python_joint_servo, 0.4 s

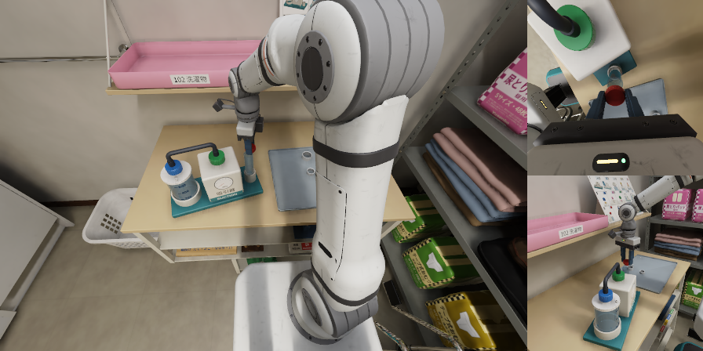R joints -21 15 108 -1 56 -58, 504 168 969, 1 -1 -100, 98 -18 1, 35. Torso joints 418. Camera -1 147 1443, 62 -3 -78, -5 -100 0
arm.servo_j([-0.365, 0.270, 1.882, -0.010, 0.984, -1.015])
arm.gripper.move(0.035)
torso.move(0.418)

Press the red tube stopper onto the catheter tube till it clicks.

arm.servo_j([-0.380, 0.286, 1.875, -0.005, 0.973, -1.002])
arm.gripper.move(0.000)
